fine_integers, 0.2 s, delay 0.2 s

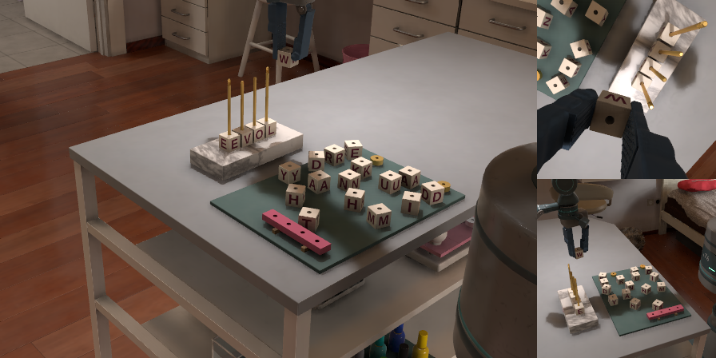R 712 -26 213, -1 -1 -100, 94 34 -1, 29. Base. Camera -387 827 679, 70 -53 -47, -59 -81 2
71186,-2580,21342,-18024,-25714,137,2924,0,0,0

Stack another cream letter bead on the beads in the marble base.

74946,-937,21460,-20609,-23727,18,2475,-10,6,1
